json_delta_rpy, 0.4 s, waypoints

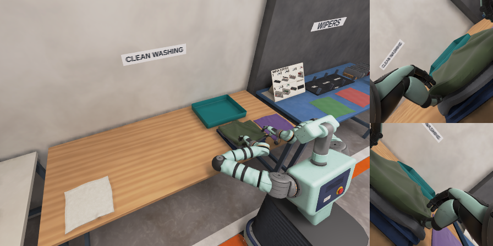R 515 -110 93, 48 2 -87, 88 -1 48, 26, tips 12 20 105, 18 59 105, 3 59 106. L 517 97 93, 49 2 -87, -87 0 -49, 26, tips 12 -20 104, 18 -59 105, 3 -59 105. Base. Camera -120 846 1064, 68 -33 -65, -44 -90 -2

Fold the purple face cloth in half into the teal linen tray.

{"right": {"position": {"x": -1.4, "y": -0.4, "z": 4.4}, "grip": 0.46, "thumb": {"thumb_x": -0.1, "thumb_y": -5.6, "thumb_z": 0.0}, "index": {"index_x": 0.0, "index_y": 5.7, "index_z": 0.0}, "middle": {"middle_x": 0.0, "middle_y": 5.6, "middle_z": 0.0}}, "left": {"position": {"x": -1.4, "y": -0.3, "z": 4.4}, "grip": 0.46, "thumb": {"thumb_x": 0.5, "thumb_y": 5.0, "thumb_z": 0.0}, "index": {"index_x": 0.0, "index_y": -5.2, "index_z": 0.0}, "middle": {"middle_x": 0.0, "middle_y": -5.9, "middle_z": 0.0}}, "base": {"forward": -0.1, "left": -0.1, "turn_left": 0.0}}
